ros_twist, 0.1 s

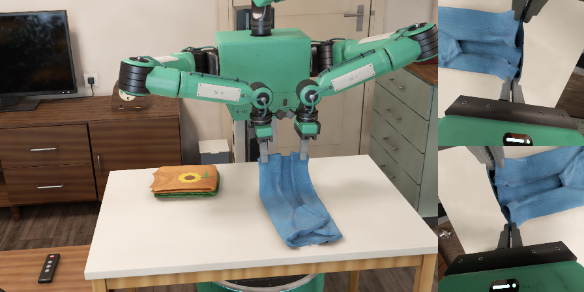R 421 -53 895, 2 7 -100, 100 -1 2, 5. L 418 71 893, 2 -7 -100, -100 0 -2, 4. Base. Camera 1918 -319 1586, -92 8 -39, 10 99 -3

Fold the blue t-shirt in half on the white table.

right_twist: {linear: {x: 0.068, y: 0.003, z: 0.053}, angular: {x: 0.03, y: 0.12, z: 0.05}}
right_gripper: {position: 0.006}
left_twist: {linear: {x: 0.068, y: 0.003, z: 0.050}, angular: {x: -0.01, y: 0.13, z: -0.01}}
left_gripper: {position: 0.000}
cmd_vel: {linear: {x: 0.000, y: 0.000}, angular: {z: 0.00}}
